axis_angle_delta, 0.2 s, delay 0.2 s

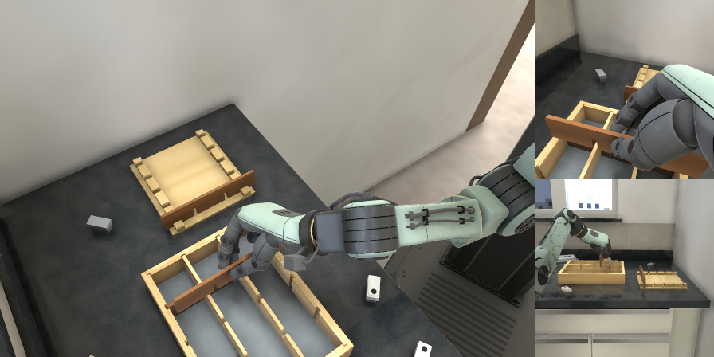R 653 -428 997, 47 -24 -85, -36 -93 6, 1, tips 19 46 149, 31 65 150, 8 66 150, -13 52 68. Camera 919 -172 1697, -50 -36 -79, -59 81 1

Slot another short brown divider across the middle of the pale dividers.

position: 2.3 3.7 -1.7; rotation: 0.89 0.44 -0.11 0.5; gripper: 0.1; thumb: 0.2 2.0 -0.7; index: -0.2 -1.0 -0.3; middle: -0.1 -0.9 -0.4; ring: 0.0 0.0 0.0
